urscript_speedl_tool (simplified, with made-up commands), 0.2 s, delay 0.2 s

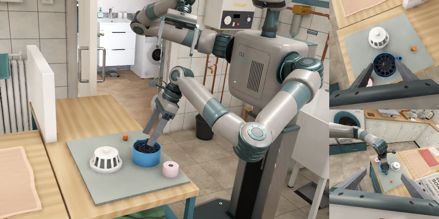R 69 295 1317, -13 73 -67, -99 -14 4, 128. L -6 588 1097, -38 92 -9, -23 0 97, 83. Camera 703, 4 39 92, 100 -9 0

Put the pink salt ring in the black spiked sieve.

right: speedl(in_tool([0.001, -0.002, 0.000, 0.00, 0.00, 0.00]), a=5)
right: rq_move(0)
left: speedl(in_tool([-0.123, -0.163, -0.003, 0.03, -0.05, -0.13]), a=5)
left: rq_move(91)
